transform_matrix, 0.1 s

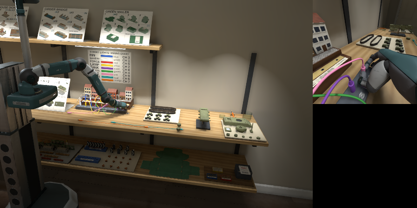R 529 541 31, -4 64 -76, 99 12 4, 1, tips 19 36 106, 20 58 108, 6 46 63. Base. Camera 1079 -1373 822, -12 93 -35, 99 15 4
matrix: -0.118 0.992 -0.044 0.529 0.755 0.119 0.645 0.541 0.645 0.043 -0.763 0.031; gripper: 0.001; thumb: 0.019 0.036 0.106; index: 0.020 0.058 0.108; middle: 0.006 0.046 0.063
base: 0.000 0.000 0.000

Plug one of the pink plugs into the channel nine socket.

matrix: -0.119 0.992 -0.046 0.528 0.756 0.120 0.644 0.543 0.644 0.042 -0.764 0.033; gripper: 0.000; thumb: 0.020 0.038 0.105; index: 0.020 0.056 0.107
